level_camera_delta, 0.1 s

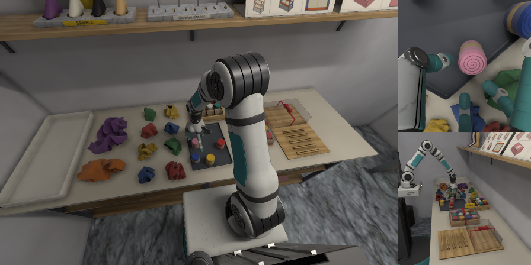R -20 746 521, 0 100 1, -100 0 2, 57, tips 0 -37 146, 113 -37 129, 21 30 147, -21 29 146, -112 -37 129. Base. Camera 853, 0 81 59, 100 0 0

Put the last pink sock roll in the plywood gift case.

R498512486499492500501t500501500i499501500m500500500r500500500l500500500 B500500500
